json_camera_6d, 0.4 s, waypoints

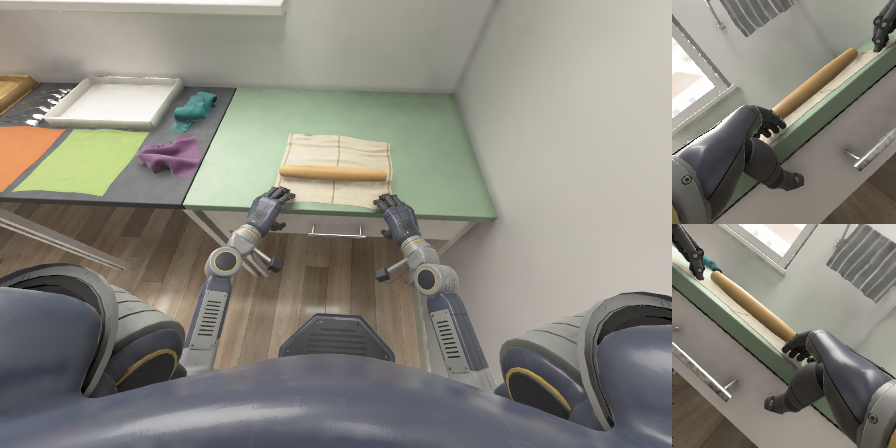R 131 -18 645, -19 -15 97, -23 -95 -19, 75, tips 15 2 125, 21 93 126, 4 92 125, -12 93 122, -27 91 108. L -146 -40 658, 25 -14 96, -30 93 21, 77, tips 15 -1 125, 21 -93 126, 4 -93 126, -13 -93 122, -28 -94 108. Base. Head 3 60. Camera 1335, 0 -50 -87
{"right": {"position": [0.131, -0.018, 0.645], "rotation": [-0.956, 0.256, -0.143, -0.227, -0.955, -0.191], "gripper": 0.075, "thumb": [0.015, 0.002, 0.125], "index": [0.021, 0.093, 0.126], "middle": [0.004, 0.092, 0.125], "ring": [-0.012, 0.093, 0.122], "little": [-0.027, 0.091, 0.108]}, "left": {"position": [-0.146, -0.040, 0.658], "rotation": [0.922, 0.338, -0.190, -0.297, 0.931, 0.212], "gripper": 0.077, "thumb": [0.015, -0.001, 0.125], "index": [0.021, -0.093, 0.126], "middle": [0.004, -0.093, 0.126], "ring": [-0.013, -0.093, 0.122], "little": [-0.028, -0.094, 0.108]}, "base": [0.000, 0.000, 0.000], "head": [0.050, 1.052]}

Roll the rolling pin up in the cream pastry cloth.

{"right": {"position": [0.131, -0.017, 0.647], "rotation": [-0.956, 0.256, -0.144, -0.228, -0.956, -0.184], "gripper": 0.073, "thumb": [0.015, 0.002, 0.125], "index": [0.020, 0.089, 0.125], "middle": [0.004, 0.090, 0.126], "ring": [-0.012, 0.093, 0.122], "little": [-0.028, 0.094, 0.107]}, "left": {"position": [-0.146, -0.038, 0.661], "rotation": [0.922, 0.338, -0.190, -0.298, 0.931, 0.210], "gripper": 0.075, "thumb": [0.015, -0.001, 0.125], "index": [0.021, -0.091, 0.126], "middle": [0.003, -0.090, 0.125], "ring": [-0.013, -0.093, 0.122], "little": [-0.027, -0.094, 0.107]}, "base": [0.000, 0.000, 0.000], "head": [0.051, 1.051]}
